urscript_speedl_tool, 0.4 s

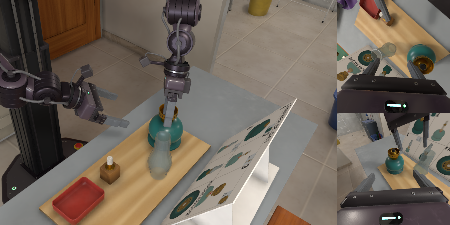R -75 615 715, 80 50 32, 37 0 -93, 110. L 64 602 690, -7 94 -33, 1 33 94, 80. Base. Camera 784, 7 65 76, 99 -11 0

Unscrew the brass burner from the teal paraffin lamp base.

speedl(in_tool([-0.006, 0.000, 0.023, 0.00, 0.00, 0.00]), a=5) # right
rq_move(0) # right
speedl(in_tool([0.000, 0.055, -0.016, -0.24, 0.08, 1.94]), a=5) # left
rq_move(70) # left
set_base([0.000, 0.000, 0.000])
